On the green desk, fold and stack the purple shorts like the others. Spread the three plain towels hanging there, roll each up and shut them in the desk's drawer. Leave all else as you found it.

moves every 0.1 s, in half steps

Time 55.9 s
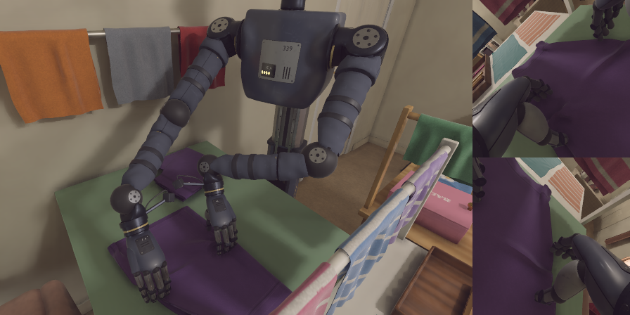C532 R453653343495600495563500422080t515499624i521595626m504595625r487595622l472596606e454577434 L488654376494600497456500590081t515501624i521405625m504405626r487405622l472404606e556586383

hold
Rt500497500i500503500m500503500r500503500l500502499 Lt500503500i500497500m500497500r500497500l500498499
L500498500
hold
Rl500501500
Rt500497500i500503500m500503500r500503500l500503499 Lt500503500i500497500m500497500r500497500l500496498
hold
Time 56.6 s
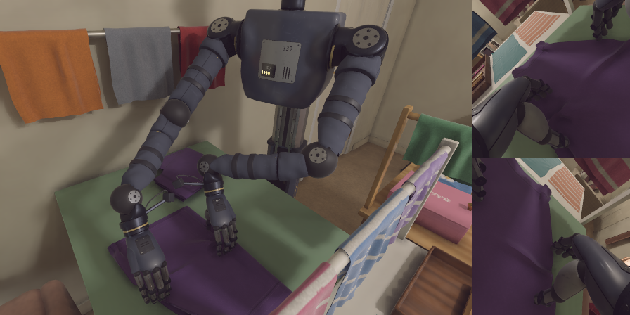C532 R453653343495600495563500422088t515496624i521599626m504598625r487598622l472599605e454577434 L488653376494600497456500590089t515505624i521401625m504402626r487401622l472403606e556586383

hold
hold
Rt500497500i500503500m500503500r500504500l500502499 Lt500502500i500497500m500496500r500496500l500497498
hold
hold
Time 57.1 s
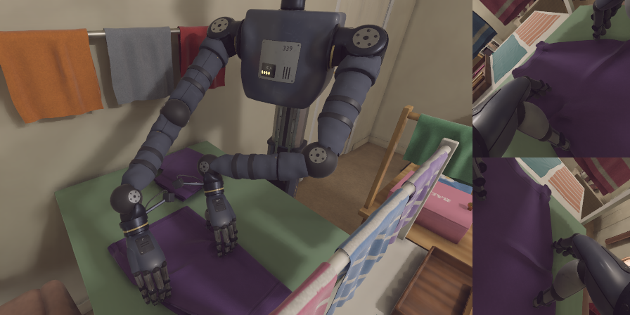C532 R453653343495600495563500422096t515491624i521603625m504602626r487604622l472602604e454577434 L488653376494600497456500590096t515509624i521397625m503397626r487396622l473400605e556586383

Lt500501500
Rt501497499i500504499m500504500r500503500l500502499 Lt500503499i500498499m501497500r501497500l499495497
hold
Rl500502499 Lr500498500
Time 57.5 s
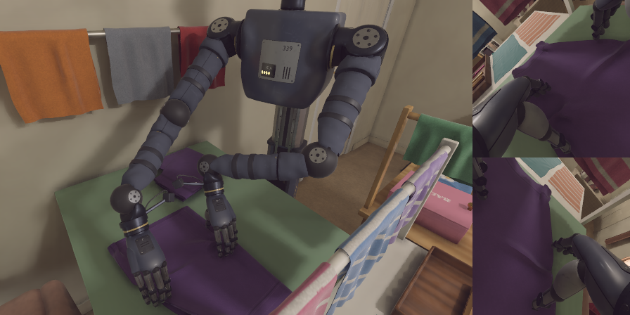C532 R453653343495600495563500422096t515488623i521605624m503606626r487607622l472604603e454577434 L488653376494600497456500590096t515512623i522395624m504394626r488393622l473399604e556586383

Rt500499500
hold
hold
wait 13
R500504500 L502504500
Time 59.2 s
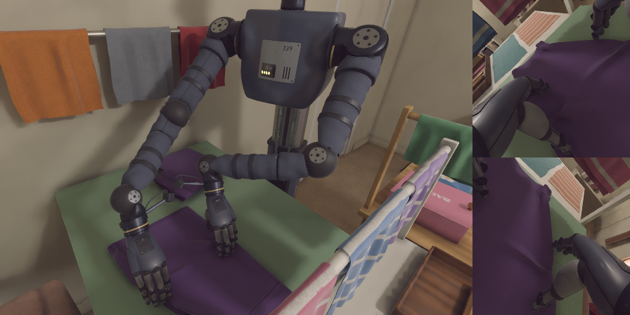C532 R453653343495600495563500422096t515488623i522606624m503607626r487607622l472604602e454577434 L488653376494600497456500590096t515512623i522395624m504394626r487393622l473399604e556586383

R500508500 L502508500
R500510500 L500512500e496498499
R500512500 L500514502
R500514500 L500512500
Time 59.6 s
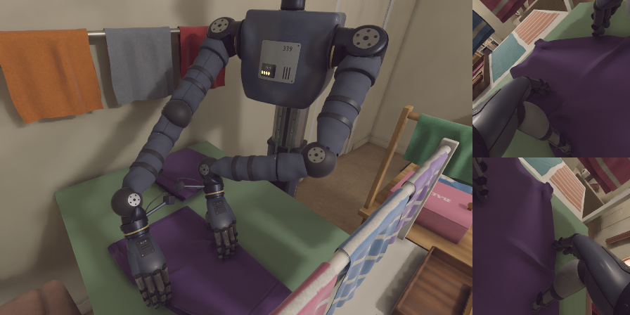C532 R453656343495600495563500422096t515488623i522606624m503607626r487607622l472604602e455577432 L488656376494600497456500590096t515512623i522395624m504394626r487393622l473398604e555586383

R502512500 L500512500
R500512500 L500514500
R500512500 L500512500
hold
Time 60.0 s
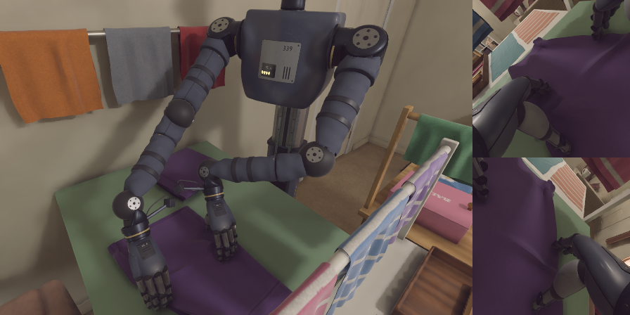C532 R453658343495600495563500422096t515487623i521606624m503607626r487607622l472604602e458576430 L488658376494600496456501590096t515512623i522394624m504393625r487393622l473398604e555586385

L502506500
Lm499501500
hold
Rt500502501i500498501m501498500r501498500l500499500 Lt500499501i500501501m499503500r500502500l499498499
hold
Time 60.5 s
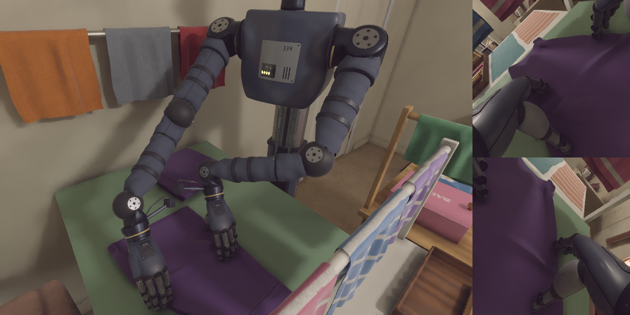C532 R453658343495600495563500422096t515488623i521606624m504606625r487607622l472604603e458576429 L488658376494600496456501590096t515512623i522394624m504393625r487393622l472398604e555586385

Rt500503501i500495502m500499500r500495500l500497502 Lt500497501i499503501m499505501r500503500l499500500
Rt500514504i500490503m500497501r500493500l500496503 Lm499505501
Rt500524505i499485504m500494501 Lm499506501
Rt501524504i499485503m500493501r500496500l501496502 Lt501497501l500499499
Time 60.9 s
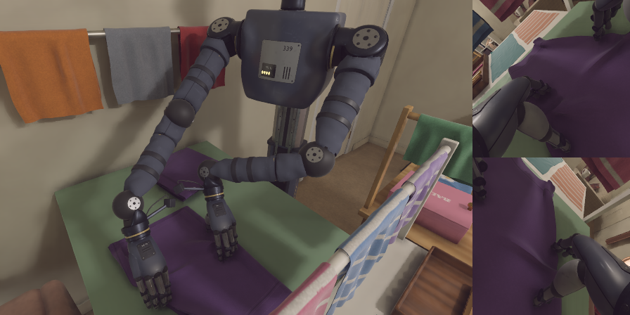C532 R453658343495600495563499422089t514497625i521599626m504603626r488599622l472600605e458576429 L488658376494600496456501590096t515510624i521397625m504395625r487396622l472400604e555586385

Rt501513502i500491501m500496500 Lm500506501l500498499
Rt501502500i500497499m500500499r500498500l500498501
Rt500496499i500501499r500498500l500498501 L500506500i500501501m500504501r500502500l500498499
R500508502t500495499r500497500l500498501 Lt499498501m500505501
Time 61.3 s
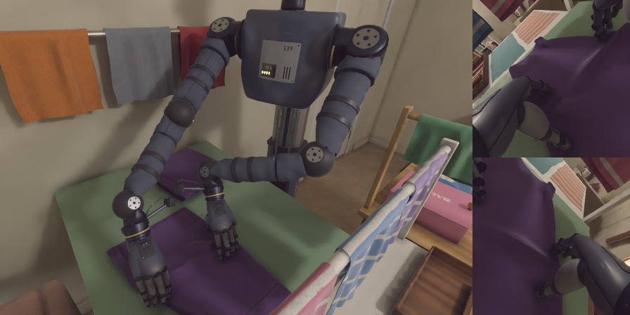C532 R453658343494600495563500422077t515504627i520593626m504599626r488597622l472597606e458575429 L488658376494600496456501590096t516509624i521397625m504396625r487397622l472398604e555586385

Lt499496501i500503501m500503501r500506500l500504502
Rt501495499i501502499r500501500l500501500 Lt500484503i500508502m500506501r500506500l500505502
Rt501493499i501505499r500504500l500504498 Lt500471503i500514502m500509501
Rt501492498i501506499r500506500l500505498 Lt501464502i500518502m500512501
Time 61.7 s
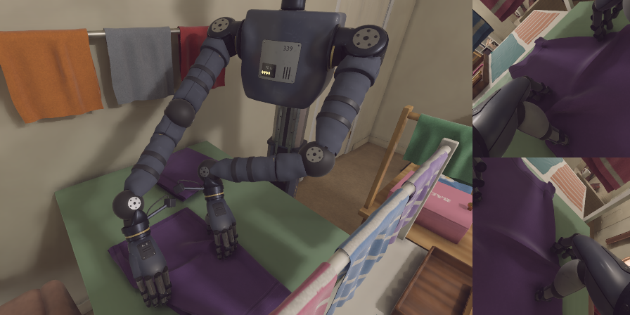C532 R453658343494600495563500422083t514499626i521595626m504600625r488597622l472596607e458576429 L488658376494600496456501590081t515498626i521406627m504399625r487403622l472403606e555586385

Rt501495499i500503500m500499500r500502500l500503499 Lt501467499i500516501m500511501
Rt501500500i500498500r500495500l500497501 Li500509499m500508500r500502500l500501501
Rt501510502i500493501m500497500 Lt500488497i500507498m500508500r500503500l500502501
Rt501518502i500489501m500495500 Lt501485491i500519493m500522497r500511500l500510503
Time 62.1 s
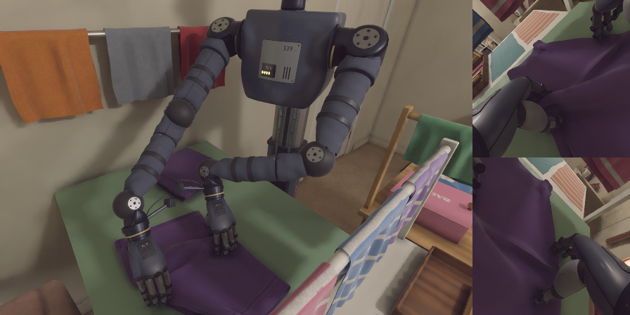C532 R453658343495600495563500422086t515496625i521597626m504599625r488595622l473593608e458576429 L488658376494600496456501590040t517469626i521419628m504409626r487405622l472404606e555586385

Rt501526501i499486501m500493500r500498500l499501500 Lt500491493i500516495m500519498r500511500l500510503
Rt501525500i499487500m500494500r500498500 Lt499508500i500501499m500505500r500503500l500503501
Rt501516499m500496500r500497500l499500500 Lt498533505i500479502m500486502r500492500l501496499
Rt501504499i500497500m500497500r500495500l500497501 Lt498539503i500472501m500480501r500488500l501492498
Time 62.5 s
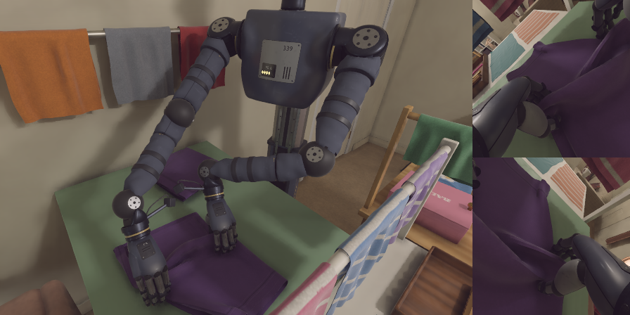C532 R453658343494600496563500422056t515517626i521584626m504591625r488592622l472593608e458576430 L488658376494600496456501590036t516474624i521426626m504419625r488411622l472410608e555586385

Rt501497499i500499500m500497500r500493500l500494501 Lt499534499i500474499m500481500r500490500
Rt501497499i500498499m500495500r500491500l500492501 Lt499525496i500482497m500485499r500496500l500496498
Ri500497499m500495500r500491500l500492500 Lt500516497i500489498m500489500l499497499
Ri500496499m500494499r500492500l500493500 Lt500506499m500492500
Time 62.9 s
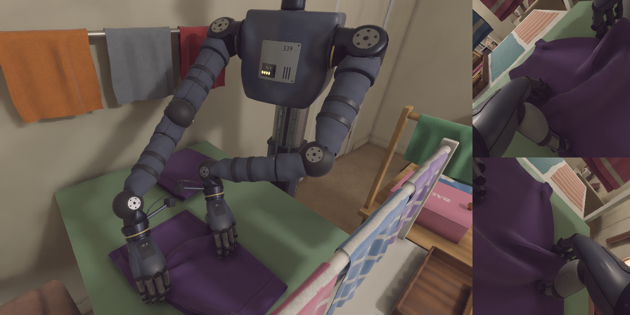C532 R453658343494600495563500422054t515515625i521582625m504586625r488582622l472583609e458576429 L488658376494600496456501590096t515511623i521397624m504401624r487402622l473403606e555586385

Rt500499500i500497500m500497500r500496500 Lt500493502i500503501m500500501r500506500l500503501
Rt500494500i500503500m500503500r500504500l500503500 Lt500478504i500513503m500507501
Rt500487500i500511501m500510501r500514500l500513499 Lt501465502i500520503m500511501r500505500
Rt500484500i500514500m500512500r500517500l500515497 Lt502457497i499523501m500514500l500501501
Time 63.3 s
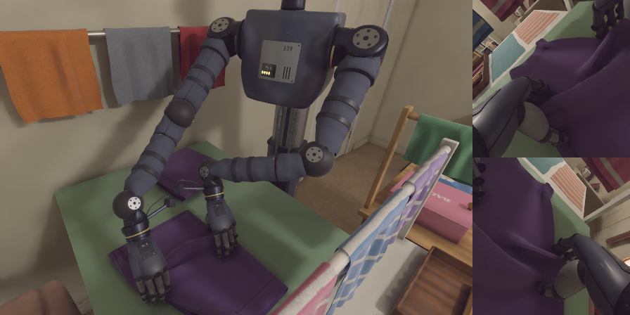C532 R453658343494600495563500422061t514510625i521585626m504588626r488584622l472586609e458576429 L488658376494600496456501590073t515494626i521407627m504404625r488407622l473406607e555586385

Rt501485500i500512500 Lt502470496r500502500l500501501
Rt501489499i501509499r500505499l500504498 Lt501480494i500519497m500518499r500508500l500508502
Ri501504499m499500500r500500499l500502499 Lt500494496i500514497m500513499r500509500l500509502
Rt501512501i500494500m500496500r500494500l500499500 Lt499510501i500502499m500503500r500503500l500503500
